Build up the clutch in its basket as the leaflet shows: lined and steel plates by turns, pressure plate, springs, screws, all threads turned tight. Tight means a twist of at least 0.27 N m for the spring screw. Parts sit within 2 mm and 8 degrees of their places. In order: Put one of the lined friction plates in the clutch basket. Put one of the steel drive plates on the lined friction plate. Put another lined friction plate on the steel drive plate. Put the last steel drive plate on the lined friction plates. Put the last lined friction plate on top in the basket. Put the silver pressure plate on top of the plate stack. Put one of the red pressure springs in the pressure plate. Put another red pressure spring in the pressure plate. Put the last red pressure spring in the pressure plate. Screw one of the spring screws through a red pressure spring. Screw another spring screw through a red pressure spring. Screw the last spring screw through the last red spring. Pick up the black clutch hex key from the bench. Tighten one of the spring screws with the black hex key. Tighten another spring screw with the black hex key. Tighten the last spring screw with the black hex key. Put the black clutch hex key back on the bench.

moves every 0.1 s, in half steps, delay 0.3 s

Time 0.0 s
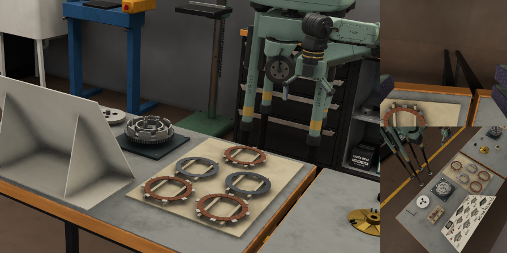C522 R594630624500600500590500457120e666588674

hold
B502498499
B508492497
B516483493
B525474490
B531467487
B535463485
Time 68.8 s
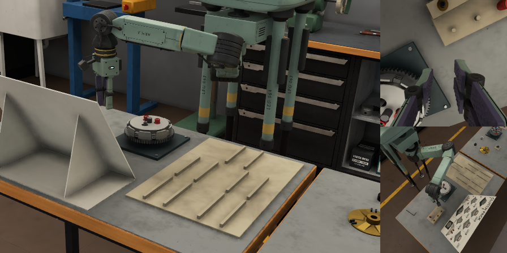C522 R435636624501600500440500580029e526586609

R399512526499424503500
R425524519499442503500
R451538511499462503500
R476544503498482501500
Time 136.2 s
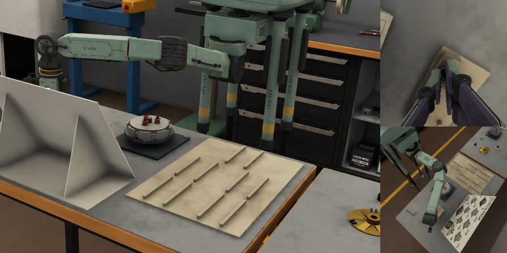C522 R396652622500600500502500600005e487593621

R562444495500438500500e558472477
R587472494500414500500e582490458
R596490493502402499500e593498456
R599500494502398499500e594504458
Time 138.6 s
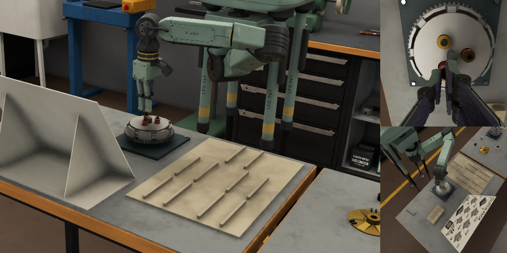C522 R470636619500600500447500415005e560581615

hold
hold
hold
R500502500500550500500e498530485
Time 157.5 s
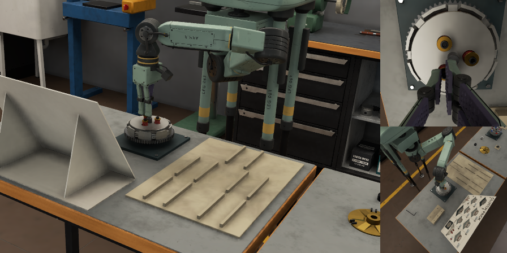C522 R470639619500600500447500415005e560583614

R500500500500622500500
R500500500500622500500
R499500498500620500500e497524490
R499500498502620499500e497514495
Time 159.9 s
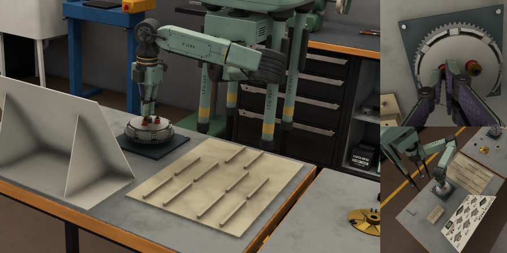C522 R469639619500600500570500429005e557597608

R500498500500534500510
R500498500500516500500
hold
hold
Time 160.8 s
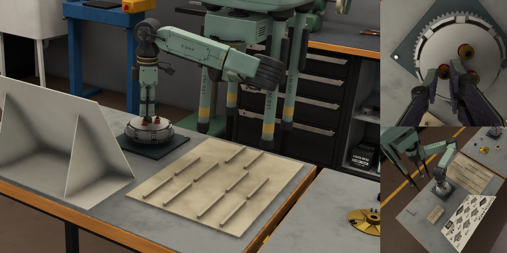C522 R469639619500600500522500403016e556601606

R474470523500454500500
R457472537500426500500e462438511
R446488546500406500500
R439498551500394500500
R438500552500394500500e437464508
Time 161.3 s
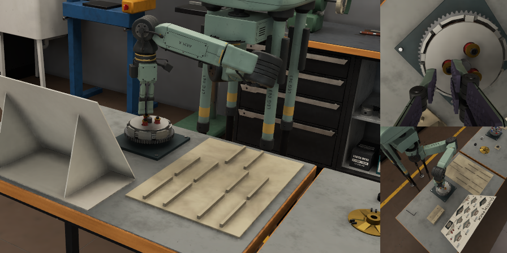C522 R467636621500600500537500407023e553597606

R439500553499392503500e429492498
R439500553499392503500e425504496
R439500553501390502500e424502502
R439500553501390502500e423504504
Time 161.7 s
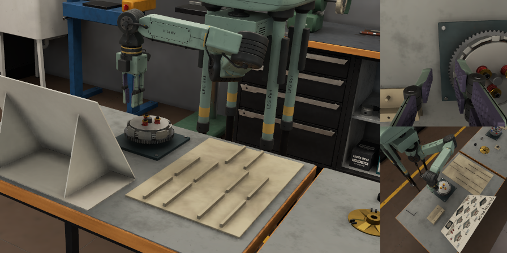C522 R455635631501600500588499453030e542585609

R438500552500390500500e421504508
R439500551500394500500e423504511
R439500553499392503500e422508514
R439500553499392503500e428500520
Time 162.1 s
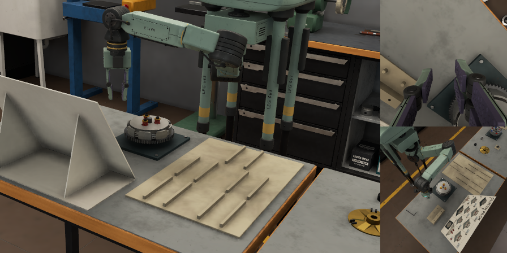C522 R441635643500600500593500537030e522586610

R439500551501392502500e428498525
R439500553500390500500e429496529
R439500553500392500500e428502532
R439500553498390501500e430500535
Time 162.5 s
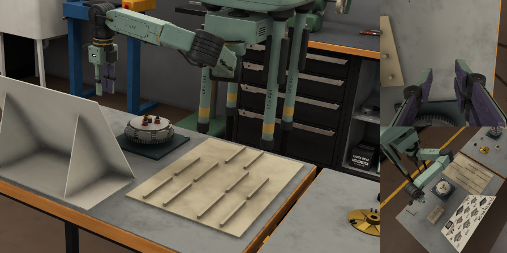C522 R430635653500600500550500586030e510586612

R439500551499392503500e437496538
R439502551499394503500e437504538
R442510551501400502500e441506538
R448524545500408500500e450502537
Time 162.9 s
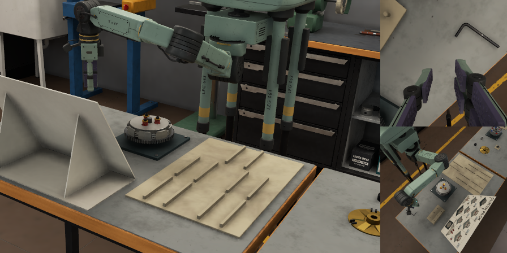C522 R416635665501600500466500594030e491586621

R463536532498432501500
R478548518499458503500
R491550508501480502500
R497546502
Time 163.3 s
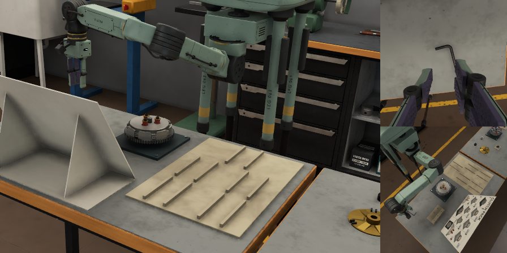C522 R405637674501600500418501557030e482587628

R500528500
R500512500
hold
hold
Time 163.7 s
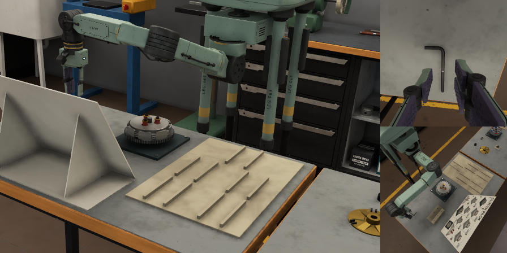C522 R402648676501600500408501540030e479590629

R504518507500500500487
R507538512
R508550514500502500500
R506546510
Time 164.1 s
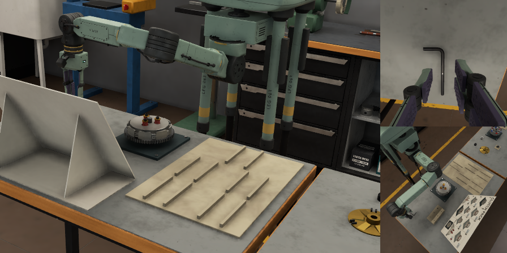C522 R403649677500600500408500540030e479590628

R504538507
R502530503
R501518502
hold
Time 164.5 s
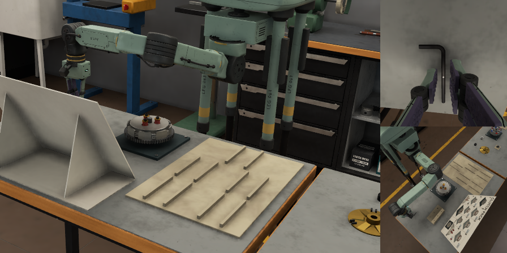C522 R404658679500600500409500541017e478593628

R500504500500500500500
R500504500500500500492
R500504500500500500492
R500504500500500500492
R500504500500500500487
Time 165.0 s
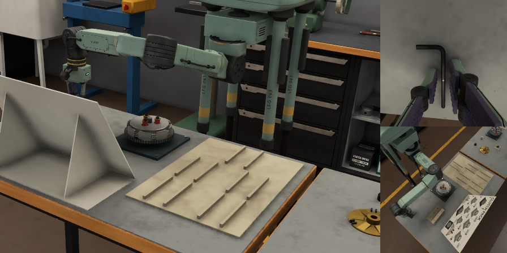C522 R404660679500600500409500541017e478595627

hold
hold
hold
hold
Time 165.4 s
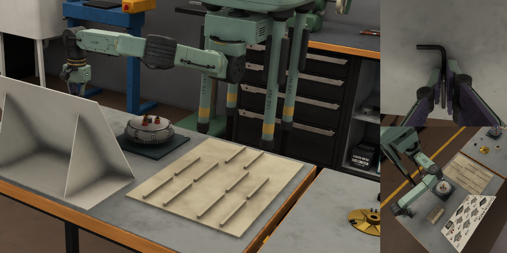C522 R404660679500600500409500541006e478595627

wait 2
R500478500
R500450500
R500424500
R502412499e504478507
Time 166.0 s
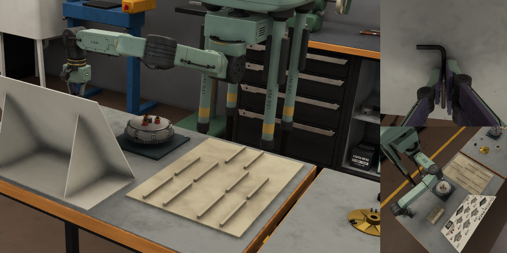C522 R404660679500600500409500541006e478595627

R508410490500502500500e506492499
R519418477500506500500e517492490
R543444448499512498500
R568476424499518498500
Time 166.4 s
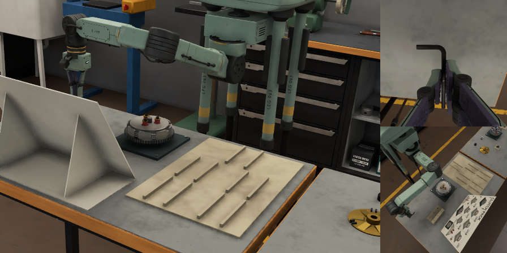C522 R404645679499600500409499541006e480590628

R580494408500520500500
R584500403502522499500
R584500403501524497500
R587502403499524498500
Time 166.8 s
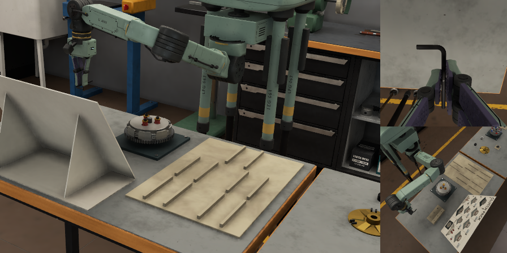C522 R412635670499600500412500548006e488588622

R587502403499522498500e607510464
R587502403499522498500e606512471
R585500404501524497500e602522476
R585500404499524498500e602524483
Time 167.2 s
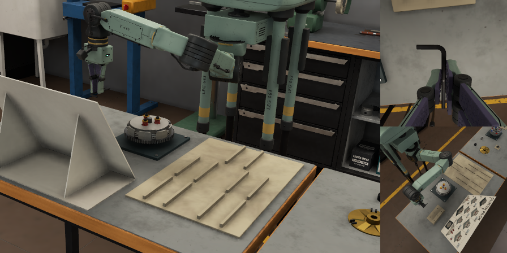C522 R429635650499600500421499561006e509591611

R582500404499522498500e601512493
R586502402499522498500e605496504
R585502404499522498500e601490512
R582502408499522498500e589504512
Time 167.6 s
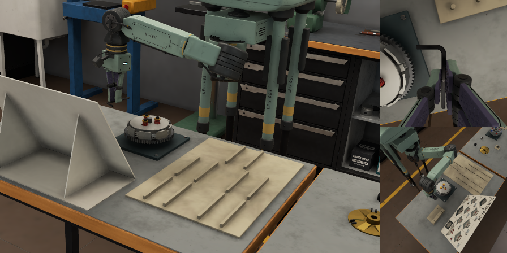C522 R446635631499600500432499573006e531595606

R569506421500520500500e570508511
R555514436500516500500e557492517
R537522457499510498500e539490514
R521526476
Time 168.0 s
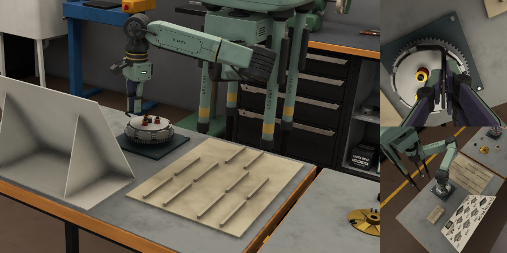C522 R464635611500600500444500583006e552595607

R509532488500502500500
R506532494500502500510
R503520498498502501506
R500508500
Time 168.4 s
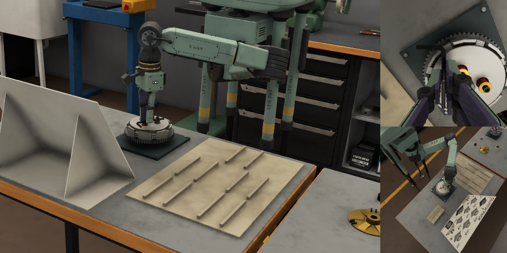C522 R472639601500600500451500587006e561595609

R498502501500500500500
hold
hold
hold
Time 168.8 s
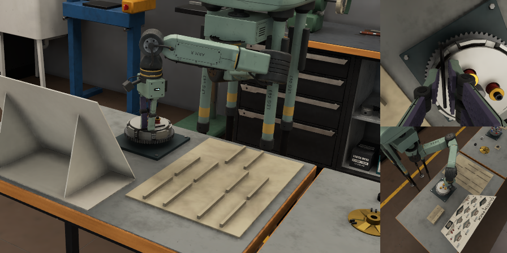C522 R473643600500600500452500588012e562597609

hold
hold
R499504498
R501506497500500500488
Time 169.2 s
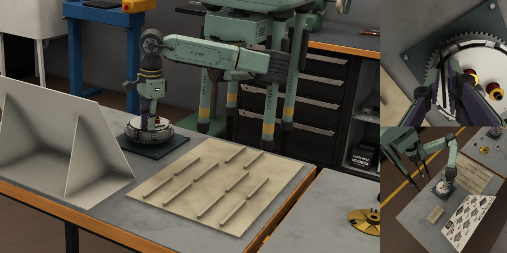C522 R473643600500600500452500588012e562597609

hold
R501506497
hold
hold
hold
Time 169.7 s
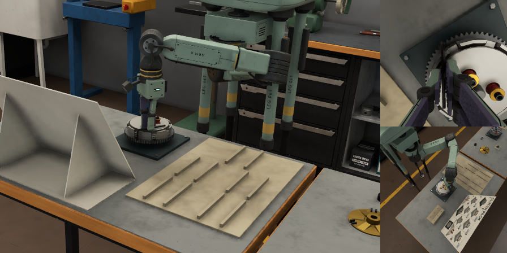C522 R473644600500600500452500588005e562598609

hold
hold
R501482497
R501456497
R500434500500498500500
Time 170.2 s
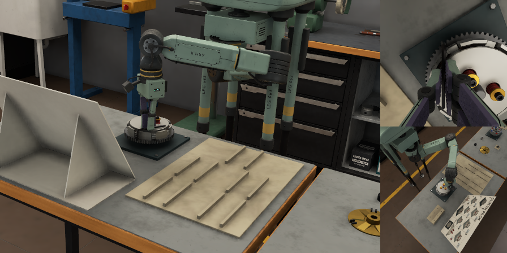C522 R473644600500600500452500588005e562598609

R499432505500490500500
R491450524500456500500
R486472543500418500500
R483488557500394500500
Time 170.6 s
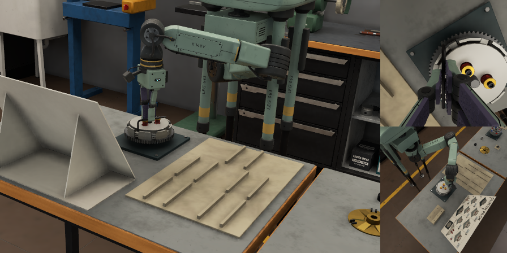C522 R473634600500600500451500587005e561594610

R483496557500386500500e496448524
R483500557501384502500e489468513
R483502557501386502500e486492499
R483500557501388502500e482508490
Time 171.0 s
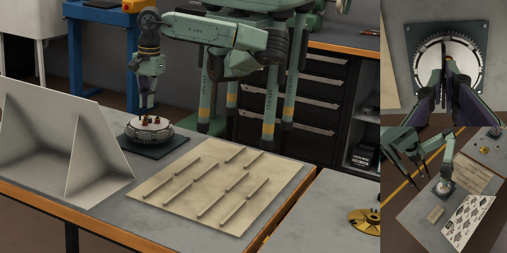C522 R470629610500600499407501536005e559581615

R483500557503388501500e479504492
R484500551503398501500e477512488
R486500543502412499500e477512488
R492502526500446500500e486510492
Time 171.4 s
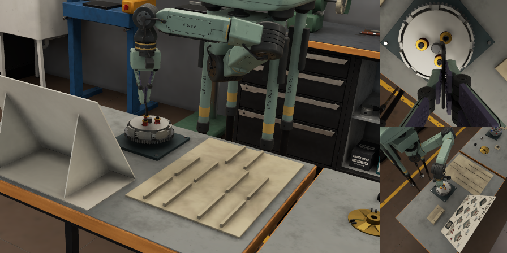C522 R467629622500600500409499458005e556580614

R497500511500476500500
hold
hold
R493504492497500502500
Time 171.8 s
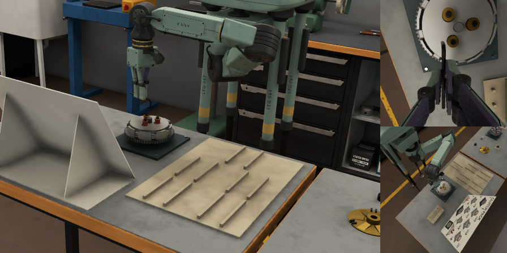C522 R465629628500600500434500425005e553581613

R488506484494500506500
R487508482494500506500
R489508486494500506500
R493510492
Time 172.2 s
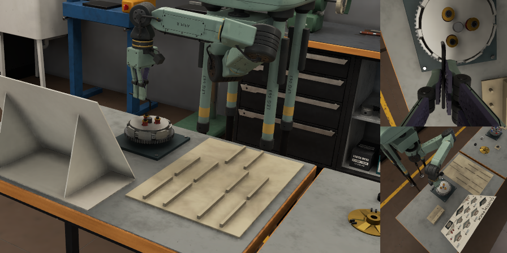C522 R464629627498600498434497425005e553581613

R497510499
R500508500
hold
hold
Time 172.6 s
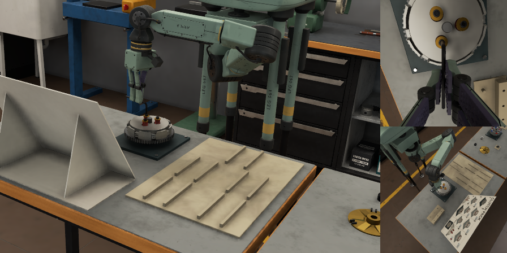C522 R462631625496600495435494425005e553582613

hold
R509500506500536500500
R520500514500570500500
R525500515500586500500e519552481
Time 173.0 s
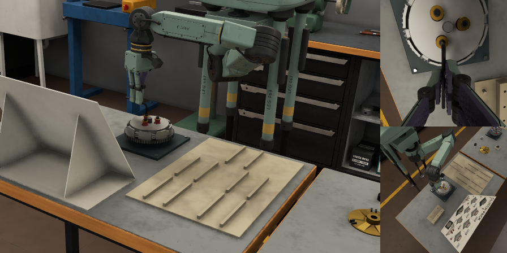C522 R462632625496600496435494425005e553582613

R528500511500588500500e515556482
R529500506499590498500
R529500501499588498500e524524497
R530502496500588500500e524518502
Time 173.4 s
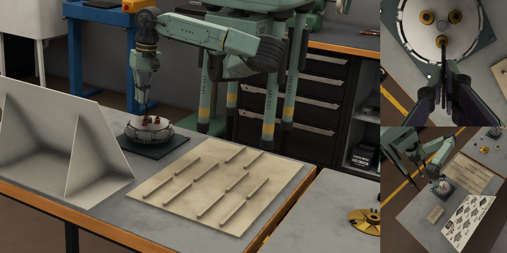C522 R466632627494600498408493462005e556588610

R528502492500586500500e530504507
R528502488499588498500e526500508
R526502485499588498500e522496510
R523502479499588498500e521490511
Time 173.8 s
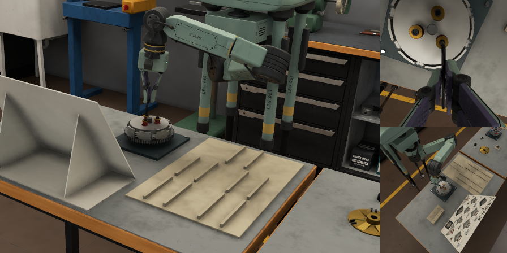C522 R472632628493600502403493523005e560596609

R519502477500586500500e516496507
R515502475500586500500e510494505
R511502472498588501500e506492506
R506502471497588499500e498488504
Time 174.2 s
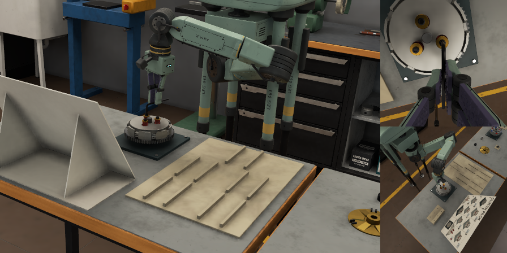C522 R477632624496600505435493576005e566595611

R501500471497586499500e493482504
R497500472498588501500e487492498
R494502471498588501500e486488499
R488502472498588501500e479500492
